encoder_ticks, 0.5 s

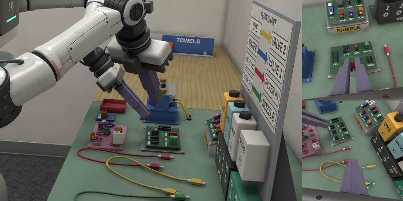R joints 65 55 -44 107 -91 83 -11, 517 -192 1065, 33 47 -82, 83 -56 1, 0. L joints 96 23 -113 120 -142 77 106, 510 51 938, 70 -6 -71, -8 -100 0, 12. Torso joints 385. Base. Camera 430 -1187 1380, 7 95 -31, 100 -5 7
2786,2675,1542,3264,1012,2988,1928,0,3136,2311,761,3410,431,2921,3258,12,385,0,0,2048

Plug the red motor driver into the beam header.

2786,2675,1542,3264,1012,2988,1928,0,3102,2331,733,3327,388,2845,3226,0,386,0,0,2048
